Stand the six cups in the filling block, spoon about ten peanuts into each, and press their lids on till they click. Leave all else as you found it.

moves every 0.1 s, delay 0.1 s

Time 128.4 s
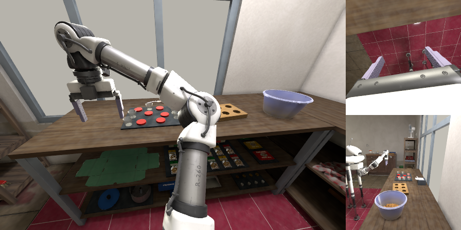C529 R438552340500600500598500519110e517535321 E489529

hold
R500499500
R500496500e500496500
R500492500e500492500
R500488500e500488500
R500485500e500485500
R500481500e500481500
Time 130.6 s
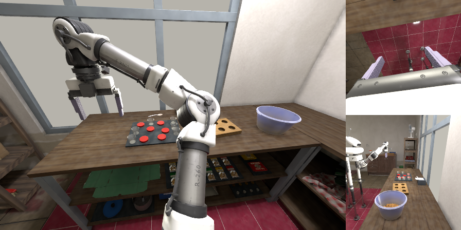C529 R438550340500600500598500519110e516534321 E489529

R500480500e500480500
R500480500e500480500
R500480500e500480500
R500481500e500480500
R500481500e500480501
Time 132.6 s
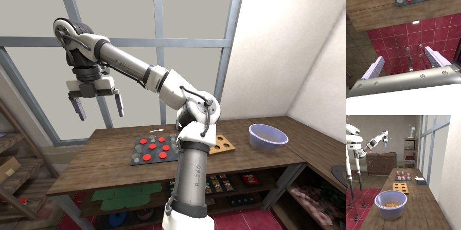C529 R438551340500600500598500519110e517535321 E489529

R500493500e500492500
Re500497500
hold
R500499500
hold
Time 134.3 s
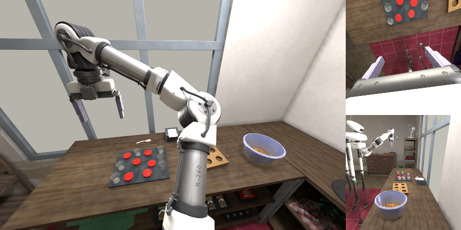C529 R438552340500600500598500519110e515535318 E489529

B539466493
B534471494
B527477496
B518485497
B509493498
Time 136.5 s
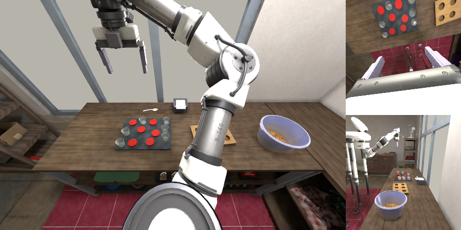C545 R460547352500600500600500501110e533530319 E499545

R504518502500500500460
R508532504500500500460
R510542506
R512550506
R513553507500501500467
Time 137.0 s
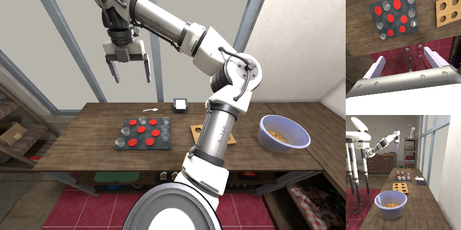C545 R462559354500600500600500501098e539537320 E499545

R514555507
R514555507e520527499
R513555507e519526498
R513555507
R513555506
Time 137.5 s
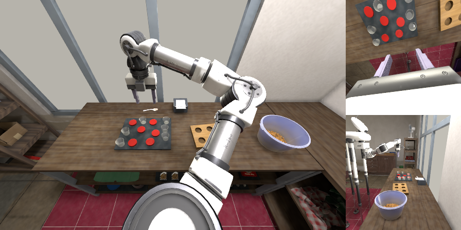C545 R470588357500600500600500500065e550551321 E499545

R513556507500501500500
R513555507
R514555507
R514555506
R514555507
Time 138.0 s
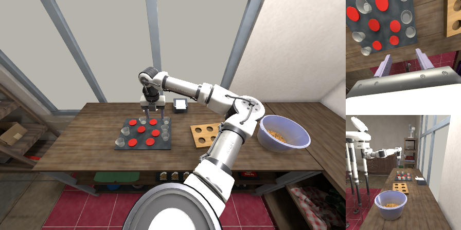C545 R477617361500600500600500499065e557567319 E499545

R513555507
R513555507
R512551506
R511545505500501500500
R508533504
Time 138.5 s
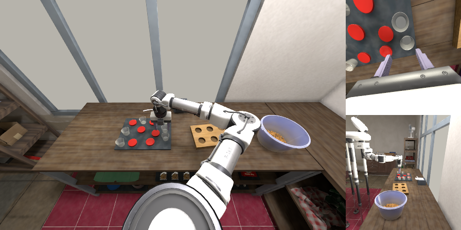C545 R484646364500600500600500499065e561581317 E499545

R505521503
R503510501
R501504500
hold
hold
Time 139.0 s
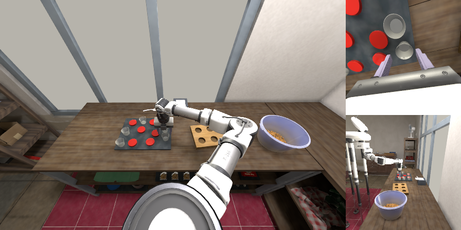C545 R486656365500600500600500498065e562586316 E499545

hold
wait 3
R501507498
R502514497
R502517498
R501515499500500500495
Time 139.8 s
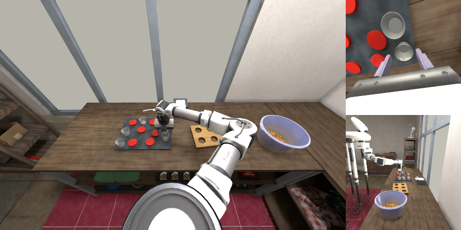C545 R487660365500600500600500498065e562587316 E499545

R500510500
R500505500500500500495
R500501500
R500500500500500500495
hold
R500500500500500500495
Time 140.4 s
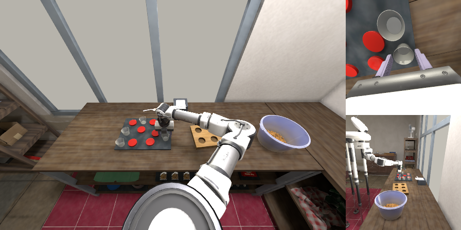C545 R487664365500600500600500498060e562589316 E499545

Re499504500
R500500500500500500495
R500500500500500500495
R500500500500500500495
R500500500
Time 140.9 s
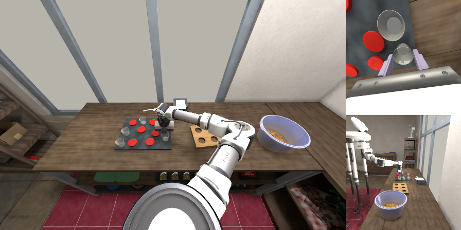C545 R487664365500600500600500498051e562590315 E499545

R500500500500500500495
R500500500500500500495
R500495500500500500504
R500488500
R502478500
R504469500
R516471503500502500500
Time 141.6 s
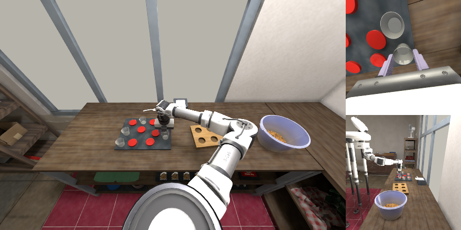C545 R488655365500600500600500498051e563586315 E499545

R533482507500504500500
R547493509500506500500
R552498510500507500500e521501475
R553500510500507500500
R554501510500507500500
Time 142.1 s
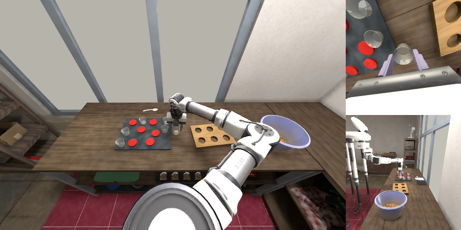C545 R507650369500600500599500489051e571583306 E499545

R554500510500506499500
R554500510500506499500
R554500511500507500500
R554500511500507500500
R554500510500507499500
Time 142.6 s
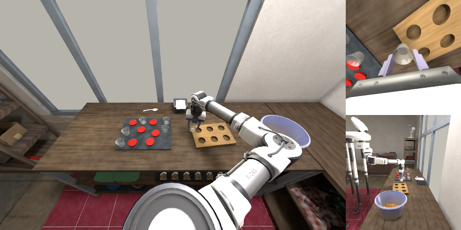C545 R536650374499600500597501477051e578582296 E499545

R554500510500507499500
R554500510500507500500
R554500510500506500500e502503496
R554501510500506500500e500506500
R553501510500507499500
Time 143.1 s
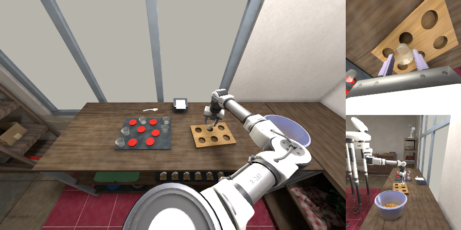C545 R565650380500600500594500466051e580581291 E499545

R551500510500507499500
R546500509501506499500
R536500507501504500500
R525500505500503500500
R514500504500502499500
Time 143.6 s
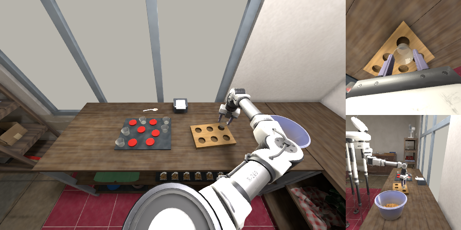C545 R588650384499600500590501456051e579583294 E499545

R506500502
R502500501
R501500500
hold
hold
R495503501
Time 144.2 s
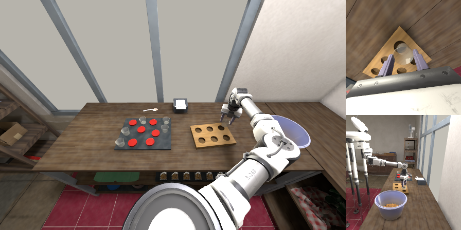C545 R591650385501600500589500455051e578583296 E499545

R491507502
R493515502
R497521501
R499521500
R500517500
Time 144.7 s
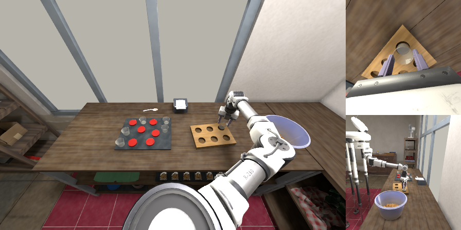C545 R588657386500600500589500455051e577586297 E499545

R500512500
R500510500
R500507500
R500504500500500500515
hold
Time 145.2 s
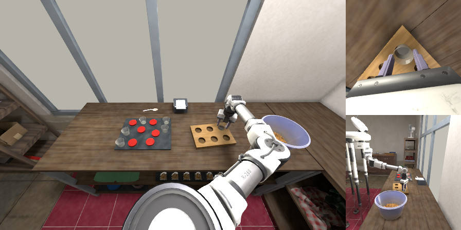C545 R588663386500600500589500455051e577589297 E499545

hold
hold
hold
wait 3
R500492500
R498483500
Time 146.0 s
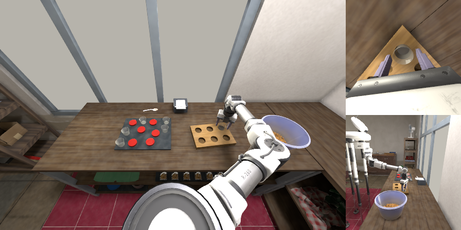C545 R588663386500600500589500455066e577590297 E499545

R487476500500499500500
R474476499500497501500
R460481499500495500500
R450488499500493500500
R444493499500493500500
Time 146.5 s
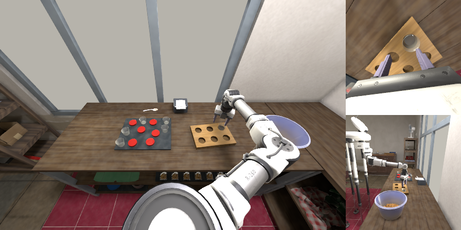C545 R578653385500600500591500459066e578584295 E499545

R443494498500493500500
R443496498500493500500
R444497498500493501500
R444498498500493501500e491504514
R443499498500493501500e490504515
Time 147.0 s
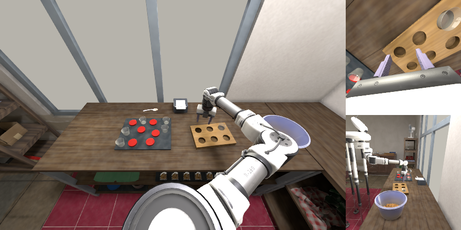C545 R546650384500600501596500472066e576582300 E499545

R443501498499493500500
R444503498499493500500
R443503499500493500500
R443506498500493501500
R444507498500493501500
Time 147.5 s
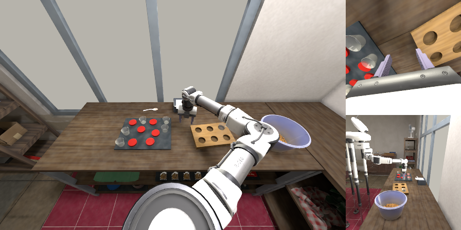C545 R519650383500600500599500483066e569582309 E499545

R445508498500493500500
R449509498500494500500
R455508499500494500500e477509519
R467506499500496501500
R479504499500497501500
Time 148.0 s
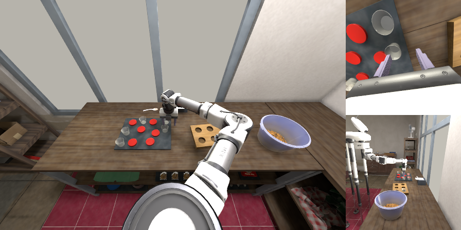C545 R491654382500600500600500495066e557585321 E499545

R490503500
R495501500
hold
hold
hold
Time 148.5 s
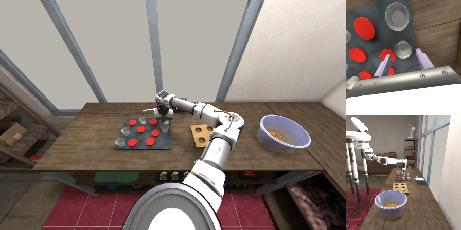C545 R485656382500600500600500498066e553586323 E499545

R500508500
R500515500
R499518500
R499516500500500500495
R499511500
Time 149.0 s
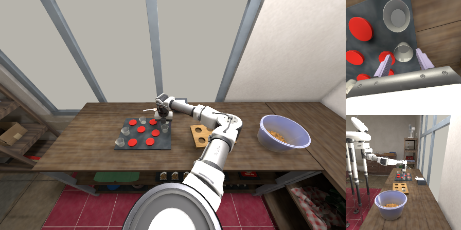C545 R485661382499600500600501498066e553589323 E499545

R500505501500500500495
hold
R500500500500500500495
hold
R500500500501500500495
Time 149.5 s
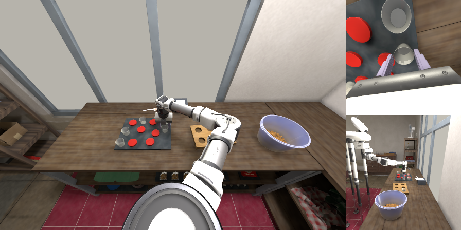C545 R485663382499600500600501498056e552590323 E499545

hold
R500500500500500500495
hold
R500500500500500500495
R500500500500500500504
R501498500
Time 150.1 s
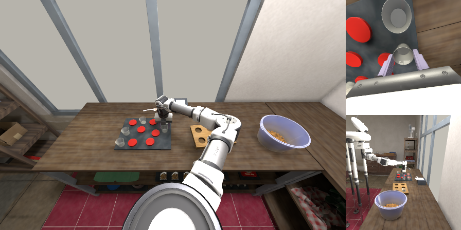C545 R485663382499600500600501498051e552590323 E499545

R500492500
R501483500
R503473500
R508468500500501500500
R524476500500503500500
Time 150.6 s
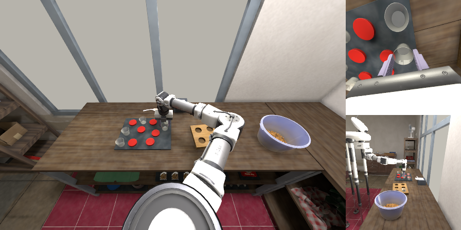C545 R486653382500600500600500497051e554584322 E499545

R541488501499505500500
R552496501499506500500
R554499501500506500500
R555500500500506499500e524501475
R555500501500506499500
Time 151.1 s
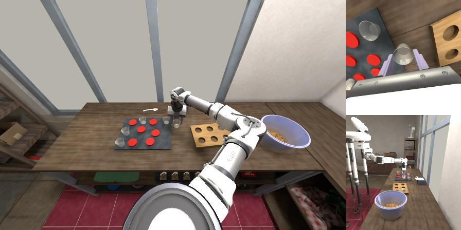C545 R509650383499600500599501488051e565582314 E499545

R555500501500506500500
R555500501500506500500
R555499501500506500500
R554499501500506499500
R554500500500506499500
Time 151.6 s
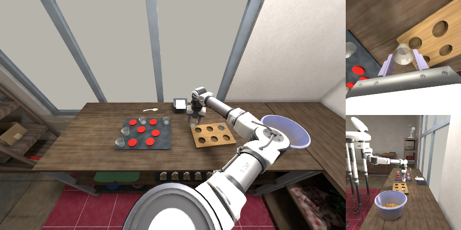C545 R538650383499600500597501478051e574582302 E499545

R554500500500506500500
R550500501500505500500
R543499501500505500500
R531500500500504499500
R520500500
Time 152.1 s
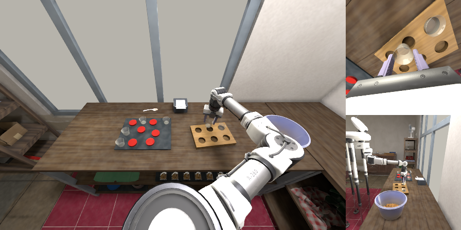C545 R563650383500600500595500468051e579582295 E499545

R510500500500501500500
R505499500
hold
R500500500
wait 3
R499506500
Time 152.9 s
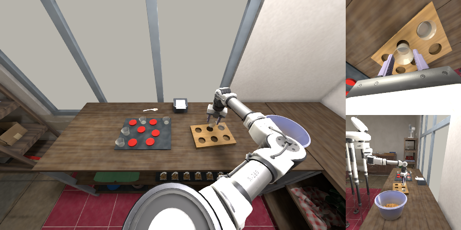C545 R567649384500600500594500467051e579582294 E499545

R498512499
R498519499
R499521499e499513501
R500520500e499513499
R500517500e499510500
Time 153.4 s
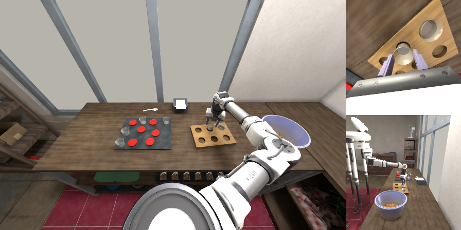C545 R567657383500600500594500467051e579585294 E499545

R500513500e499506500
R500509500e499505501
R500505500
R500504500500500500514
hold
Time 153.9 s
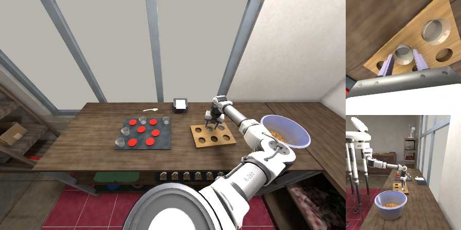C545 R567663383500600500594500467051e578589294 E499545

hold
hold
hold
hold
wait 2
R500492500
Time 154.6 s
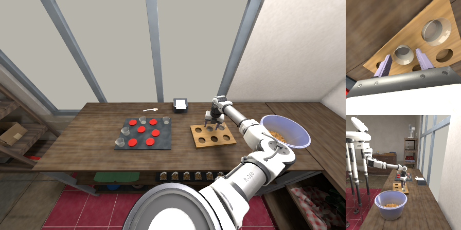C545 R567663383500600500594500467065e578589294 E499545

R498484499
R488479498500498500500
R476480496500496500500
R462487493500493500500
R452494491500492500500
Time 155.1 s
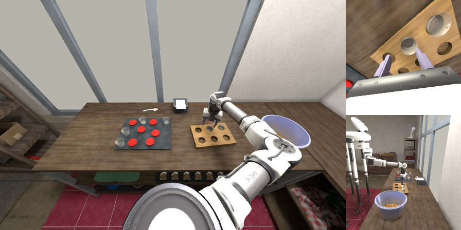C545 R560655382500600500595500470065e579585294 E499545

R447497490500491500500
R446497490500491500500
R446497490500491500500e493500512
R446496490500491500500e491503514
R446496490499490500500
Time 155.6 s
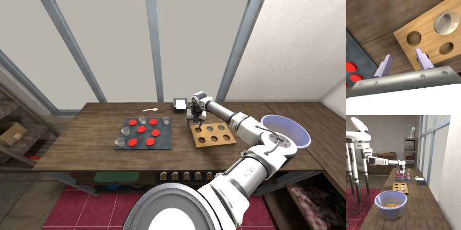C545 R532653376501600501599500486065e577583297 E499545

R447495490499490500500
R447496490500491500500
R446495490500491501500
R446495490500491501500
R446495490500491500500
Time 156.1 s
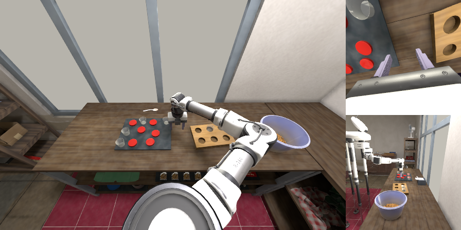C545 R504651371500600500600500504065e570583308 E499545

R446496490500491500500
R446497490500491501500e472503526
R447498490500491501500e471503525
R447499489500491500500e468503525
R446499489500491500500
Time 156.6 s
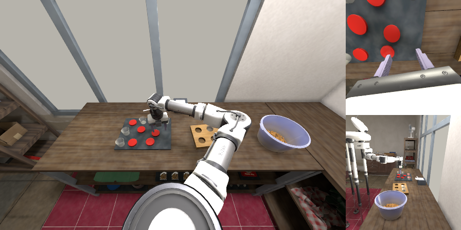C545 R473649365500600500598500521065e553582324 E499545

R446500490500491500500
R446502490500491500500
R446503490500491501500
R447504489500491501500
R447505490500491500500
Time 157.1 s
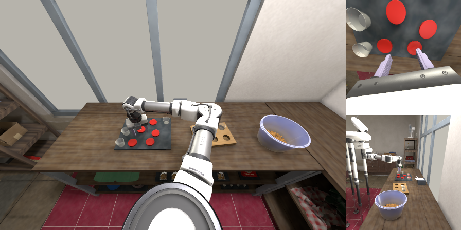C545 R447650360500600500593500536065e536583333 E499545

R447507490500491500500e454508513
R448509490500491500500
R452510490500491500500
R458510491500492501500
R470508494500495501500
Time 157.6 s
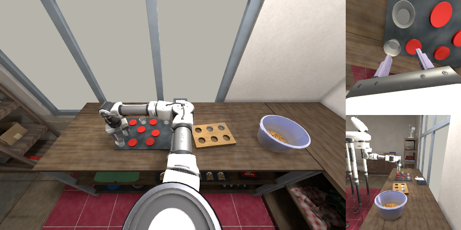C545 R420654355501600500586499551065e511586340 E499545

R481505497500497500500
R491502499
R496501499
hold
hold
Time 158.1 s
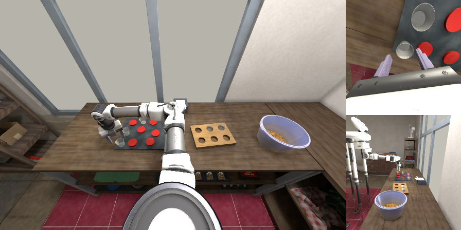C545 R413656353501600500584500554065e502588341 E499545

hold
R502504500
R503509500
R503513500
R501515500
R500513501
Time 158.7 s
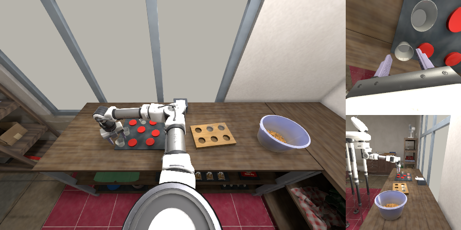C545 R414661353501600500584500554065e502590340 E499545

R500510501500500500495
R500506500
R500503499500500500495
R500501500501500500495
hold
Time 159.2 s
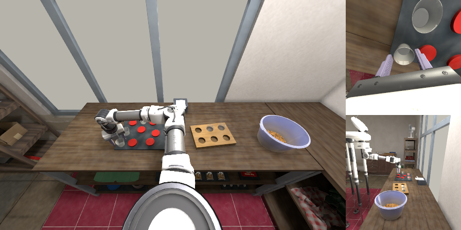C545 R414664353501600500584500554056e502591340 E499545

R500500500500500500495
hold
R500500500500500500495
hold
R500500500500500500495
R500500500500500500504
hold
R500498500
R500491500
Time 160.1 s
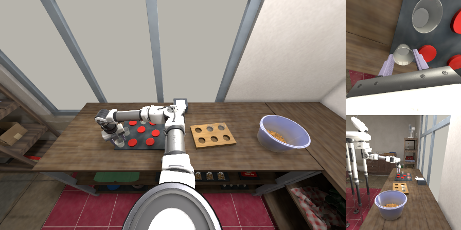C545 R414664353501600500584499554051e502591340 E499545

R501482500
R504472501
R510468502500501500500e511486501
R526476506500505500500e526491499
R543489509500508500500
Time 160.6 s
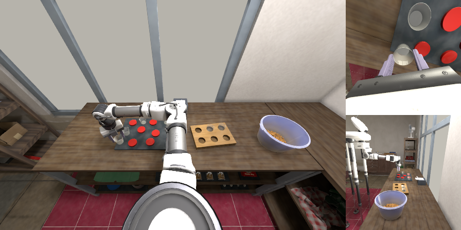C545 R416653354500600500584499554051e505586341 E499545

R553497512499509500500
R555499512499509500500
R556499512500509500500
R556499511500509500500
R556500511500510500500
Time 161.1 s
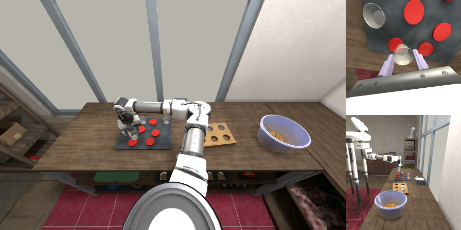C545 R445650360500600500592500538050e534583334 E499545

R556500512500510500500e542502479
R556500512500509499500
R556500512500509499500
R556500512500510500500
R556499511500510500500
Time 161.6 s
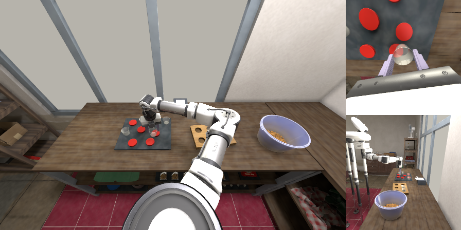C545 R471650365500600500597500523050e552584324 E499545

R556499511500509500500
R556500511500509500500
R556500512499510500500e524500475
R555500512500510499500e520501477
R555500512500509499500e517501479
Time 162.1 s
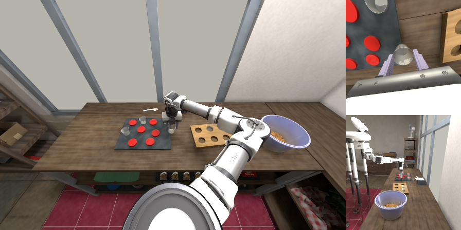C545 R501649372499600500600501506050e568582310 E499545

R556499511500509500500
R556500511500510500500
R555500511500510500500
R551500510500508500500
R545500509500507500500
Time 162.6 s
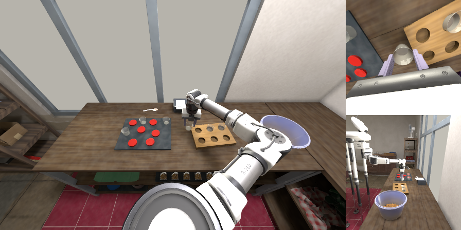C545 R530650378499600500599501488050e576582300 E499545

R533500507500506499500
R521500505500504499500
R511500502
hold
R501500500
